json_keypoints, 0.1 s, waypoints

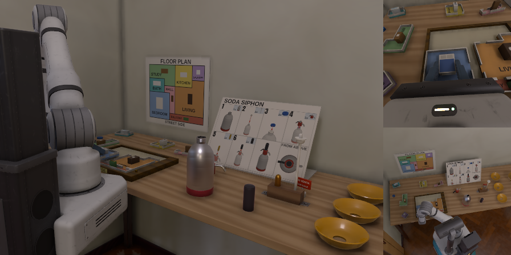R 462 180 48, 77 -29 -57, -35 -94 1, 40. Base. Camera -633 -531 422, 94 26 -21, 27 -96 2
{"arm": {"points": [370.6, 215.5, 116.4, 473.0, 208.3, 47.5, 452.0, 152.4, 48.0]}, "base": [0.0, 0.0, 0.000]}

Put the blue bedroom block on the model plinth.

{"arm": {"points": [369.6, 217.0, 110.3, 465.4, 192.5, 41.5, 457.9, 172.4, 41.5]}, "base": [-0.5, 0.0, 0.001]}
